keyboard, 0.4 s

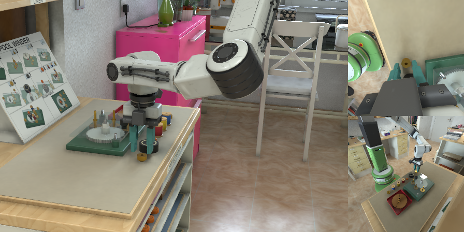R -69 503 1233, 0 100 0, -98 0 22, 34. Base. Camera 554, 1 32 95, 100 -3 0

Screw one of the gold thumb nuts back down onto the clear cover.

> f14
